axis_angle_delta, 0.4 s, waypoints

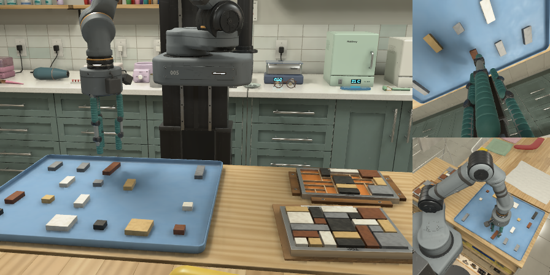R 365 -167 74, 0 0 -100, 29 -96 0, 45. Base. Camera 1324 215 406, -95 -12 -30, -12 99 0

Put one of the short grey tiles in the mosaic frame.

position: 0.3 -6.8 -1.8; rotation: -0.02 0.02 -1.00 11.2
base: 0.0 0.0 0.0
